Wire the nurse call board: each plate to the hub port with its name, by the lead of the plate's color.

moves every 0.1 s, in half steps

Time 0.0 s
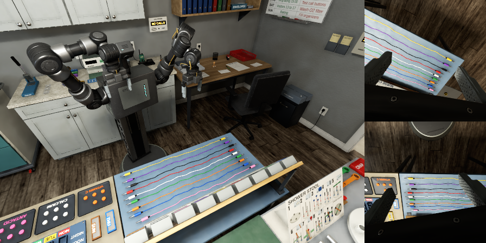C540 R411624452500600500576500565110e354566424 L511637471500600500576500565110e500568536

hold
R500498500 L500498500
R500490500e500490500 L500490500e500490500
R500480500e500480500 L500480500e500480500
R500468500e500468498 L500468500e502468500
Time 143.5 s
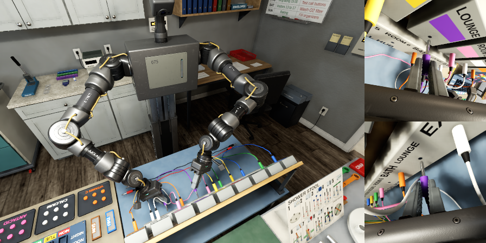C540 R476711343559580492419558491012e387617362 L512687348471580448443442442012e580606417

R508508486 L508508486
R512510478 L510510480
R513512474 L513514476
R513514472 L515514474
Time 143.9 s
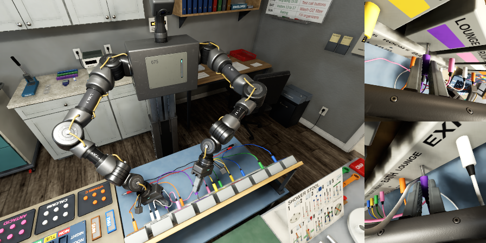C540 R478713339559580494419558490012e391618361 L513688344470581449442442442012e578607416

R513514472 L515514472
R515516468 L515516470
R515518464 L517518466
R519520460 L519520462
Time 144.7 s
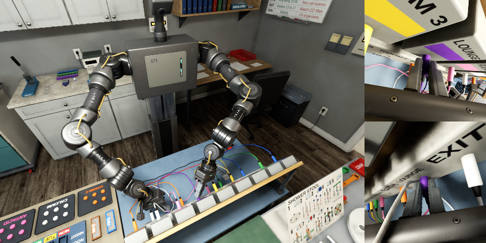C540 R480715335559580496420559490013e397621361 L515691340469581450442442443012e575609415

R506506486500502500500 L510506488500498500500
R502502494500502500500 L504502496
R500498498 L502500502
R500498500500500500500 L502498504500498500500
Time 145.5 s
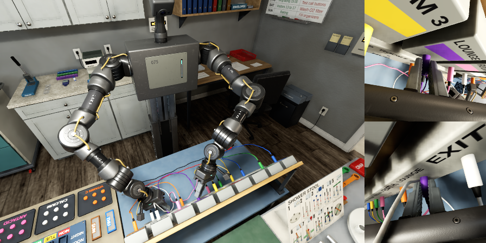C540 R480715335559580496420559490012e395620361 L515691340468581450443442442012e577609416

hold
hold
hold
R500498502500500500515 L500500502500500500515
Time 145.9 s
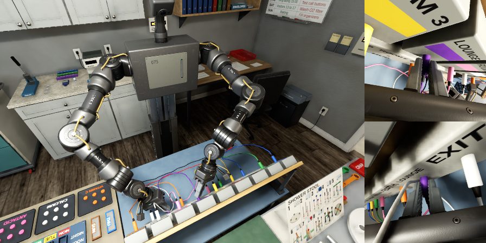C540 R480715335559580496420559490012e395620361 L515691340468580450443441442012e577609416

hold
hold
R498498500
R496496504 L498494506
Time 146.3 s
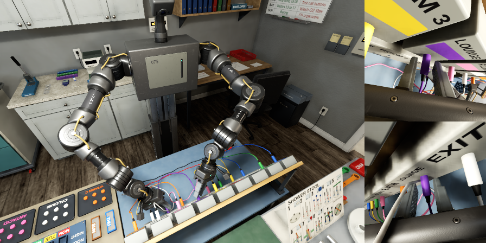C540 R480715336559580496420559490027e395620361 L515691341468580450443441442027e577609416

R486484514 L497480524
R473470533502502500500 L493462548502498500500
R461456553504506504500 L486450576506494500500
R455450567506512510500 L478448596510492498500
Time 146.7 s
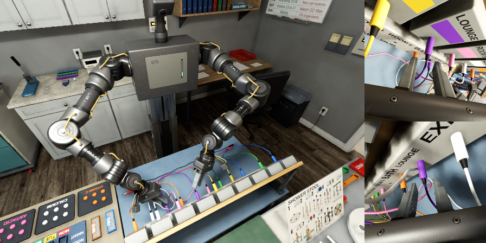C540 R475709343558581496419558493027e387616362 L513684351470582451444443440027e582605418

R458450571508518516500 L482460612514488498500e524468507
R459460567512522520500 L493482618518484500500e518472506
R463468559514524522500 L505500622520480500500
R463474555515524524500 L511508624522480498500
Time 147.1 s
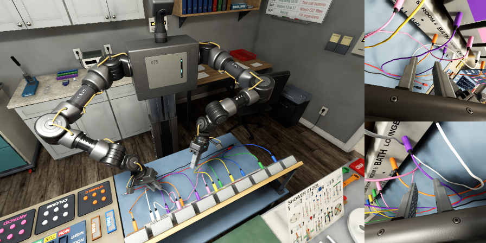C540 R466701355546588494412547510027e380610362 L512680374475587457451450428027e586600420

R461480551515524524500e506470490 L521512622522478496500
R455484547513524524500e512472490 L533516621524476495500
R451490543511524524500e516476490 L549520617524472495500
R453494539511524524500 L562522609524472493500
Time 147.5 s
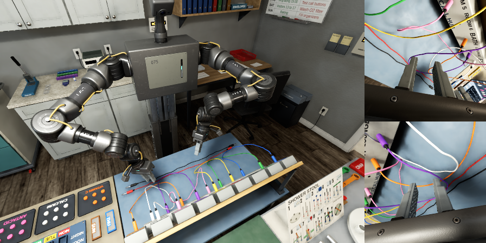C540 R457698364531595495409531528027e381604360 L519683397484593467463463415027e588599421

R453500537509524526500 L578524598524470493500
R451502533507526526500 L592526588524468491500
R451502533505526526500 L602526580524468489500e547490537
R451502533503526524500 L604526574524468489500e547488543
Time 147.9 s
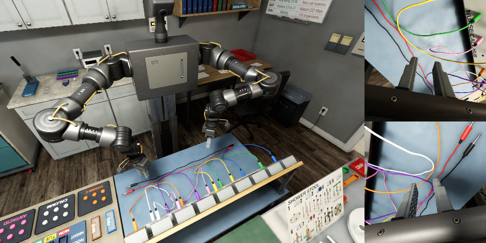C540 R448698371514599495412515544027e384602359 L536687414495598479480478404027e596598427

R449504533501526524500 L604524570522468488500
R449504533499528524500 L604524572522468488500
R449502533496528522500 L602524576520468486500
R451502531494528520500 L600524580518466486500
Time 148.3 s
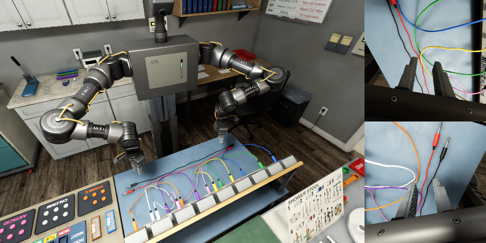C540 R438698377498600492420503560027e391602357 L556692428506600493501493400027e606597437

R451506529492528520500e544504491 L594524584516468484500
R453514527492530518500e554500491 L588522586514468482500
R456522519490530516500e560502493 L582524592512470482500
R462532513488530516500 L576530592510470482500
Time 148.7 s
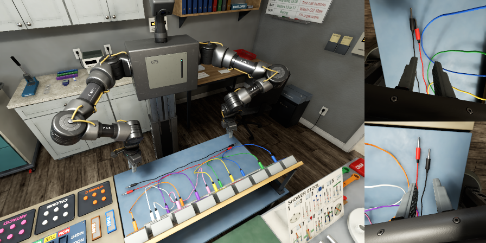C540 R428702381483598487435499576027e402603355 L575698448519598505525500403027e614601451

R472538503488530514500 L570546587510470482500
R482538498488530512500e552524501 L562556571508470482500e509538532
R490528494490524510500e550510499 L543554545506476484500
R494518496494516508500e544502499 L522542518502484488500
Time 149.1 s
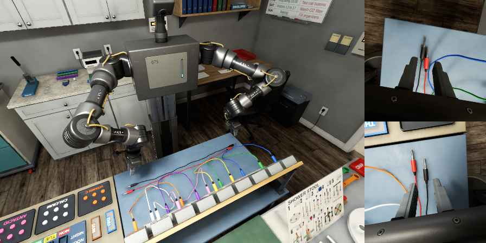C540 R425708381474595484448500585027e410607355 L584707458527596512540501408027e615606455

L508524502502492494500
L502508500
hold
hold
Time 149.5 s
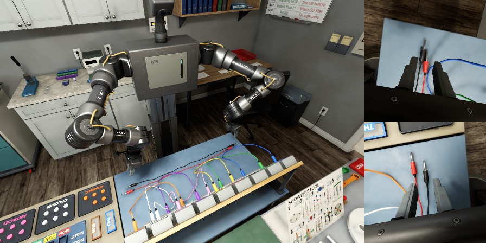C540 R425709381473595485450500586027e412607355 L584709458528595514542501409027e614608454

hold
hold
hold
L500500498
R500500500
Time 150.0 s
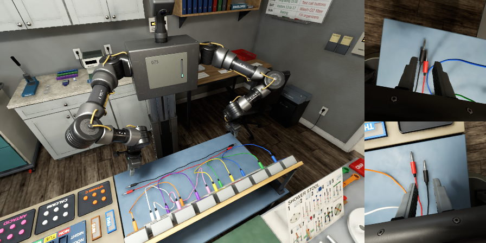C540 R425708381473595485450500586027e412607355 L584709458528595514542501409027e614608454

hold
hold
L502520502498498502511
L504542504498498504500
L506568506498498506500
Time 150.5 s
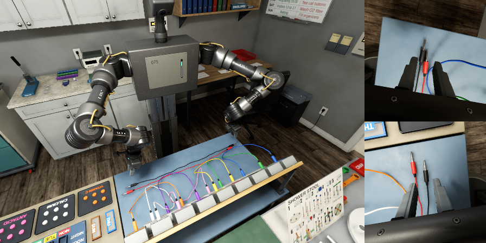C540 R425709381473595485450500586027e412607355 L585712458527595513542501409028e615610457

L506582506496498508500e507554558
L506592508496496506500e505558558
R500500500 L506592510496496506500e497554548
L504574504496498504500e493538524
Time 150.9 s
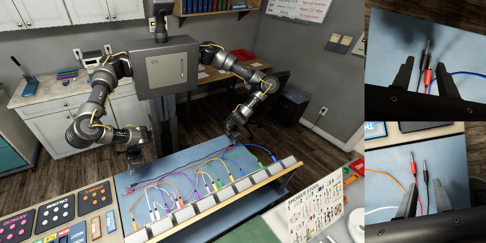C540 R425708381473595485450500586027e412607355 L586729459523597512544501410038e615621466

L502552502
L498532498
L498520500
L498510502
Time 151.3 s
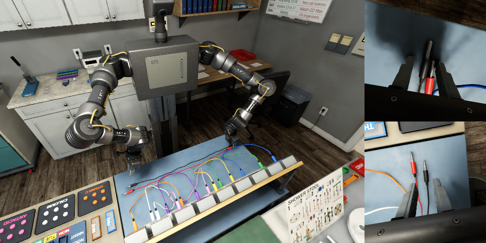C540 R425709381473595485450500586027e412607355 L586738460522597511544501410038e613626467

L496502506
L492500514
L491500524
L489500528
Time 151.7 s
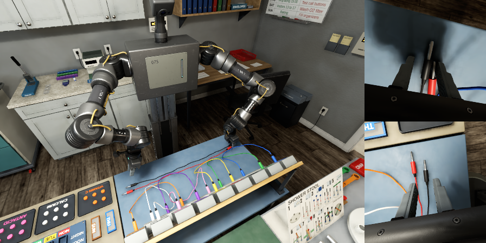C540 R425709381473595485450500586027e412607355 L585738462522597511545500410038e613626468

L495498530
L507500530e511500534
L519500530e515498548
L515500534e513500546
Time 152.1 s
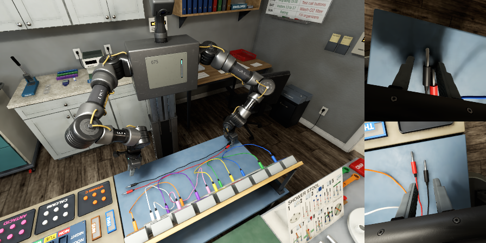C540 R425709381473595485450500586027e412607355 L586738468522597511545500410038e616626476

L499500536
R500500500 L485500538
L479498538
L475500537
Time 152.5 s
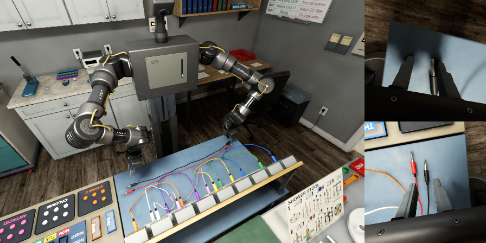C540 R425709381473595485450500586027e412607355 L584738475522597511545500410038e616627480

L475498533
L484490518
L494480504
L498472490
